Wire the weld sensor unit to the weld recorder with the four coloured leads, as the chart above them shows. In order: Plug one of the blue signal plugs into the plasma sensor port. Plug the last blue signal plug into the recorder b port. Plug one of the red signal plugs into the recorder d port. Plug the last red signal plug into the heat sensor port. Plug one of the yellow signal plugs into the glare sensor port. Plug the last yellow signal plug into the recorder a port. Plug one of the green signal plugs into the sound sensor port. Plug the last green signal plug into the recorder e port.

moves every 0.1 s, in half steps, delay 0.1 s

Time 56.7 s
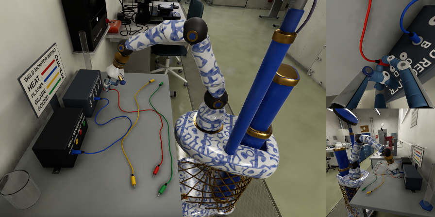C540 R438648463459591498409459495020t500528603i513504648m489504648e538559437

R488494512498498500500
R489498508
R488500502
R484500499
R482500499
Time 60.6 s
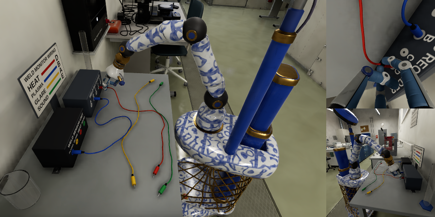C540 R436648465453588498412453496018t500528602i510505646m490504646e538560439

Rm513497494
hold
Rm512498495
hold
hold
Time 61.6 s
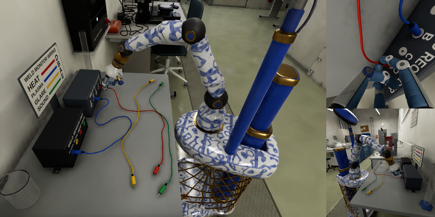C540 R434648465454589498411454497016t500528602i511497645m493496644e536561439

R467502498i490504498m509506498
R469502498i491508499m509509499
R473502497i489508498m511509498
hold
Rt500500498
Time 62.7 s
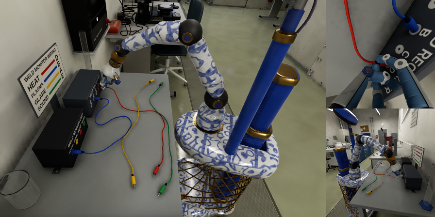C540 R432648465453588498412453496017t500528600i510495644m491495644e535561439

R514502497t500500502i489504497m513505496
Ri488499494m514500493
Rm514498493
Rt500500498i487497493
Ri507504500m494504500
Rm493504500
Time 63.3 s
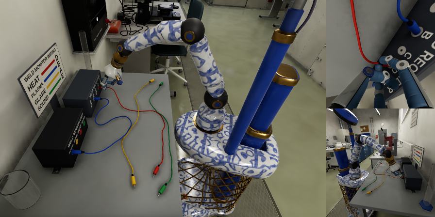C540 R433648465453588498412453496015t500528601i510499645m492499645e536561439

Rm493504500
Ri507504499m493505499
Rt500500501i508505500m494505499
Rt500500502i506506501m493507501
Ri502506502m496506502
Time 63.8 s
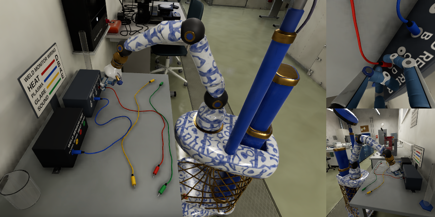C540 R433648464453588498412453496031t500528601i521506645m481506644e536561439

Rt500500502m499505502
Ri498503501
hold
hold
R506496501
R510488500500498500500
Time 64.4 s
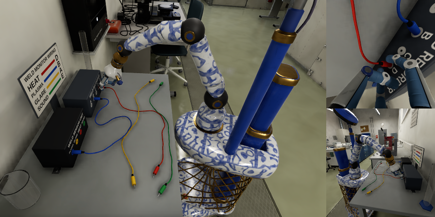C540 R434648465453588498412453496033t500528603i520511647m480511646e536560439

R520474496500492500500
R532464488500486500500
R546470463500482498500
R554482439500480498500
R558492420500476498500
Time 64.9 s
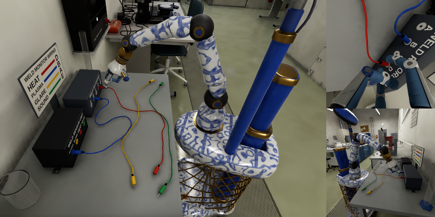C540 R443641457454589492413454484033t500528602i520511647m480511646e547556438

R562500409500474498500
R562502407500474498500
R562502407500474498500
R562502407499474496500
R562502407499474496500
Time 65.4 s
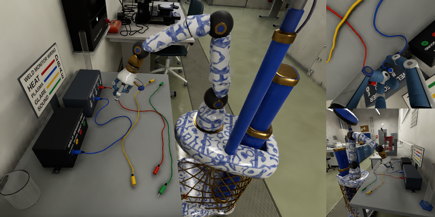C540 R460641431459589482419455463033t500528603i520511647m480511646e562551435

R560502407502474498500
R560502407502474498500
R562502407500474498500
R562502407500474498500
R560504407499476496500
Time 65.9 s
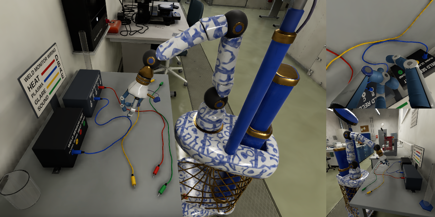C540 R476642406465590474430456444033t500528603i520511647m480511646e574550434

R558506410499476496500
R557508412500474498500
R557510412500474498500
R555514412500474498500
R555514414500474498500
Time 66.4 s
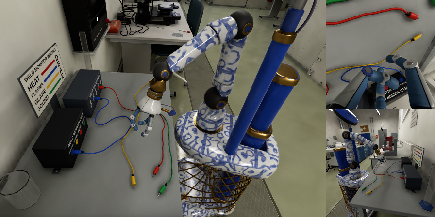C540 R490644383473591468442458430033t500528602i520511647m480511646e576550433

R555514414500474498500
R553514415500474498500
R550514419500476500500
R546512428500478500500
R532510453500486498500
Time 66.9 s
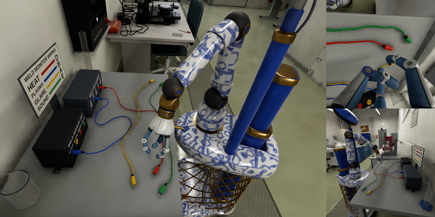C540 R506648359483591463462460417033t500528602i520511647m480511646e572551429

R516506477500494498500
R506502491
R503500495500498500500
hold
hold
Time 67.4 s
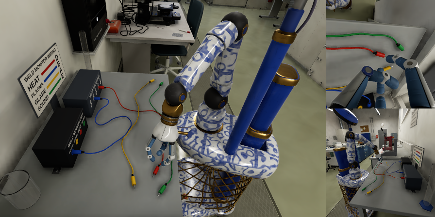C540 R508648355485592463464460416033t500528603i520511647m480511646e570551428

R502516498
R499534496498500502500
R499546494
R501550496
R502536498
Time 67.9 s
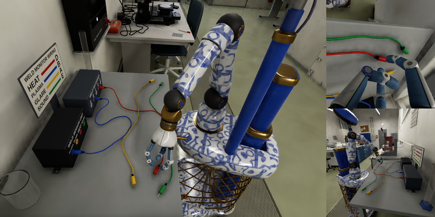C540 R507658355484591462465459416033t500528603i520511647m480511646e564552425

R502518498
hold
hold
hold
Ri492496501m507496501
hold
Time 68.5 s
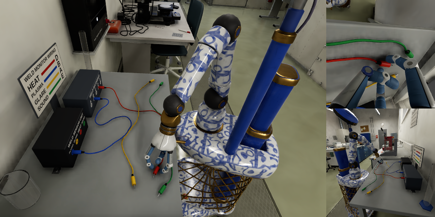C540 R507660355484591462465459416033t500528602i520511647m480511646e563552424

Ri492495500m508496501
Ri489494497m510495498
Ri488493496m511494497
Ri488493495m512494495
Ri489495495m512495495
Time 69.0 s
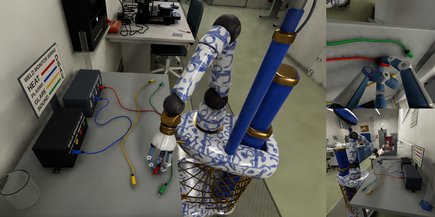C540 R507659355484591462465459416021t500528602i512505648m487505648e563552424

Rm512497495
Ri490497495
hold
Rt500500499
hold
R504502499500502500500
R504492499500508500500
R504480499500514500500
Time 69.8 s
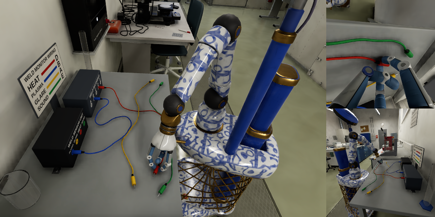C540 R507659355483591462463459417020t500528602i512504648m488504648e564552425

R504474497502518500500
R505476495502518500500
R504486497500510500500
hold
hold
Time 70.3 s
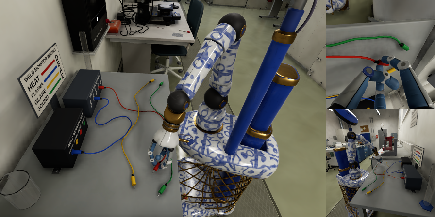C540 R507654355479591465453459422020t500528602i513503648m488504647e568551426

hold
R500496500500502500500
R493488505500506500500
R476472515500514500500
R460456526500522500500
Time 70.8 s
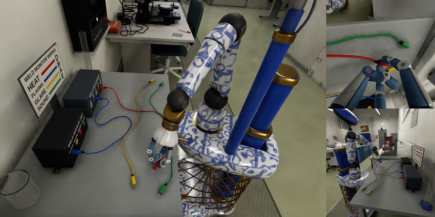C540 R505652356478591465450459423020t500528602i513503648m488504647e569551427

R449448534500528500500
R442450537500532502500
R434466541502532502500
R429484544502532500500
R425496545500532500500
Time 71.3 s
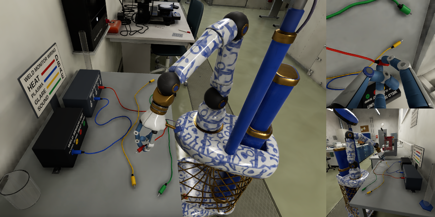C540 R489640366470591473431459440020t500528602i513503648m488504647e568551429

R423500545500530502500
R423502545500530502500
R423502545500532502500
R421502545500532502500
R423502543500530502500e441518478
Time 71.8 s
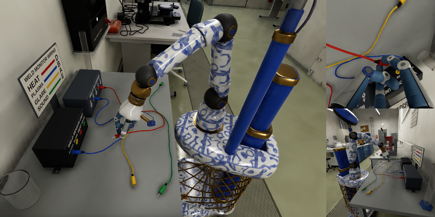C540 R468640378464591482418459461020t500528602i513503648m488504647e560552427

R430506529500530502500
R439512513500528502500
R449522497500524502500
R458528483500522502500
R465526478500520502500
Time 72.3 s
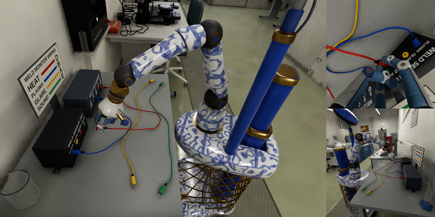C540 R448643385460591493410460486020t500528602i513503648m488504647e544558419

R470522481500518502500
R481516487500512502500
R493508493500506502500
R499502496
hold
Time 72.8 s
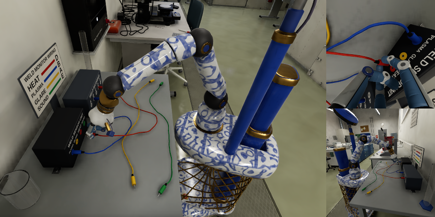C540 R441647382459591499409459497020t500528602i513503648m488504647e539562414

hold
hold
hold
R499500504
R496500509500502502500
R492500514500504502500
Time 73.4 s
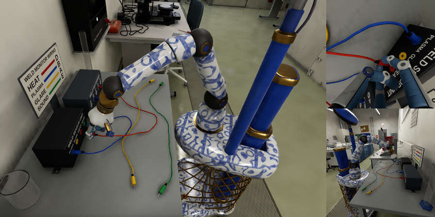C540 R441647382459591498409459497020t500528602i513503648m488504647e539562414

R490498514500504502500
R487498508
R488500502
R486502499
R481500497
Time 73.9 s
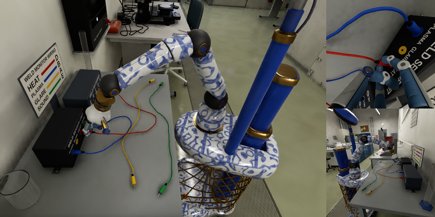C540 R437647384458591500409458499020t500528602i513503648m488504647e537563414

R482500499
R484502499
R490502500
hold
hold
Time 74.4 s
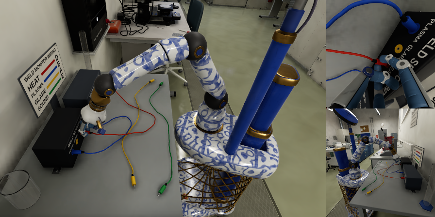C540 R434647384458591500409458499019t500528602i513498646m489498646e534565413

Ri507504500m493504500
hold
Rt500500501i507505500m493505500
Ri506506499m494505499
Ri504508501m494508501
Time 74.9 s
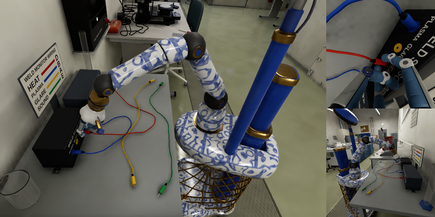C540 R432647384458591500409458499027t500528602i519502646m483502645e534565413

Rt500500498i501507501m497508501
Rt500499497i499506501
Rm501504501
hold
hold
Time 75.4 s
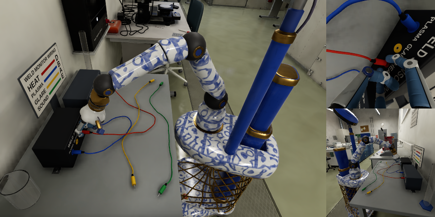C540 R433647384458591500409458499033t500527600i520510646m480511646e534565413

R516504499500498502500t500500501
R528506499499498506500t500501501
R534506498500496508500t500501502
R533506500499496506500t500501502
R520504500501498504500
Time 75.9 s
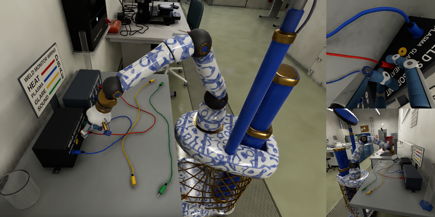C540 R438648384454589498411454497033t500528601i520511646m480511647e538562414

R508502500500500502500
R502500498
hold
Ri493496501m508495500
Ri491496500m509495499
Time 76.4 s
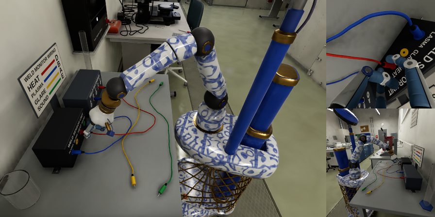C540 R439649384453588498412453497032t500529602i519510647m481511647e540561414

Ri491495499m509495499
Ri489494497m511494497
Ri489494495m511494496
Ri488494495m512494495
Ri487494494m513495494
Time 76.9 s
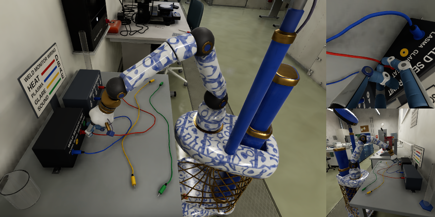C540 R439649384453588498412453497017t500529602i510504646m491504646e540561414

Rm514496493
Rt500500499i488496494
Rt500499498
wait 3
R502498500
R496498501
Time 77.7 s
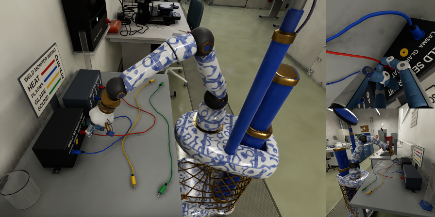C540 R439649384453588498412453497015t500528600i510503646m491503646e540561414

R488496500
R480496500
R472500501
R467502500t500500499i488504496m512505496
R467500500i489508498m510509498
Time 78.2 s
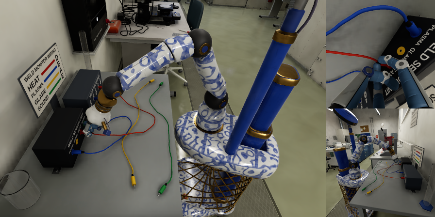C540 R436648384454589498412453496017t500527600i510495644m493493642e537563414

R470502502i487508498m512510498
hold
hold
Rt500500501i488512499
hold
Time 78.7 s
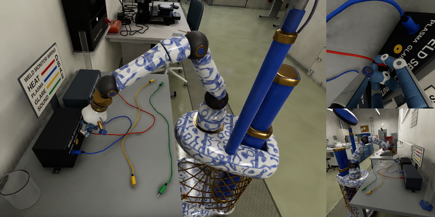C540 R433647384454589498411454496023t500528600i509488641m492487640e535564414

hold
R496504501
R508504500
R516504501
R520502500
R514502501t500500499
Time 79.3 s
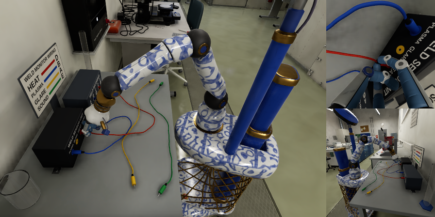C540 R435648384453588498412453497015t500528600i510497645m492496644e537563414

Ri487500493m514500493
Ri486497493m514498493
Rt500500501m514497492
Ri505504500m493504501
Rt500501502i507504500m493504500
Rt500501502
Ri507504499m493504499
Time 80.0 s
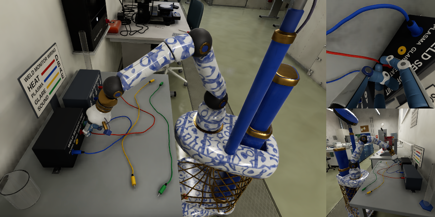C540 R437648385453588498412453497020t500528601i514502645m488502645e539562414

Rt500500499i507506500m492507501
Rt500499498i505507501m493508502
Rt500499498i502506502m496506502
hold
Rm500502501
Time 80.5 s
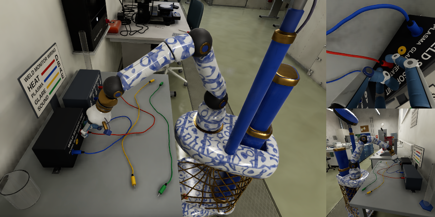C540 R437648385453588498412453497033t500528600i521509646m480509646e539562414

Rt500500501
hold
Rt500501502m501500500
hold
R504500499
R506496499500498500500
R508492499500494500500
R514480501500484500500
R523468502500474500500
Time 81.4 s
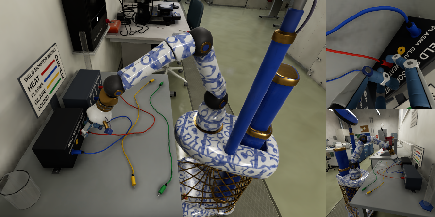C540 R437647384453588496412453493034t500529602i520511646m480511647e539562415

R532468496502468498500
R534478487502464498500
R534490477500464498500
R538498473500464498500
R539502470500464498500
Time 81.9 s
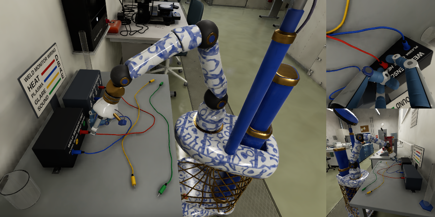C540 R447640380458589481420454462034t500529602i520511646m480511647e545557424

R539504468500464498500
R537504469502464498500
R537504469502464498500
R537502467500464498500
R537502469500464498500
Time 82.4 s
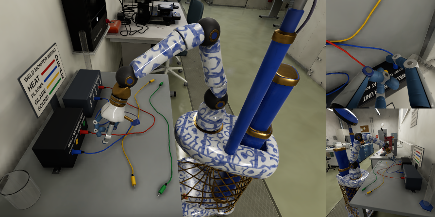C540 R456641372467589470435455439034t500529602i520511646m480511647e547556426

R537504469502464498500
R537504467502464498500
R537502467502464498500
R535502467500464500500
R535506467500464500500
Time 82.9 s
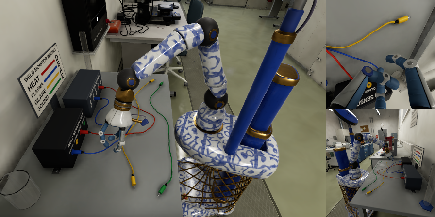C540 R466642363480590462459457420034t500529602i520511646m480511647e546557427

R533508469502464498500
R533510469502464498500
R531512470502464500500
R531514470502464500500
R531514470500464500500
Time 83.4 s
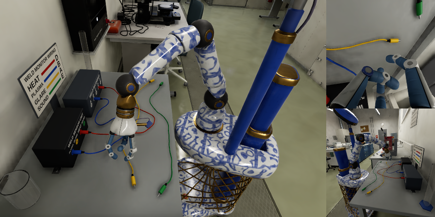C540 R476645353496591459492459409034t500529602i520511646m480511647e540559426

R531514470500464500500
R531514470502464500500
R529514470502466500500
R526512475500472500500
R519508482500482500500
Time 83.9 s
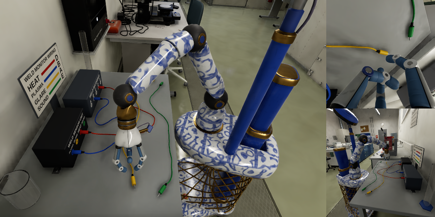C540 R483648345509592461522460411034t500529602i520511646m480511647e534562424

R510504490500490500500
hold
R504502499
hold
hold
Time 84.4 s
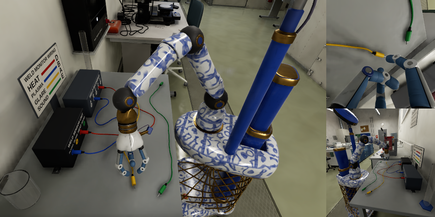C540 R485649344511592461526460412034t500529602i520511646m480511647e533563423

hold
R500516500
R500532500
R502544500500502500500
R502548500
R502536500
